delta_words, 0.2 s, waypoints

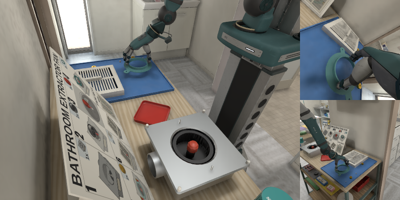R -32 435 805, -3 99 12, -98 0 -21, 87, tips 16 -4 124, 21 98 125, 4 98 125. Base. Camera 496, 3 64 77, 100 -5 0

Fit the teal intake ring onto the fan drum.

R right 14 up 19 near 38 ccw 5 close 15t501516502i499490502m501496500
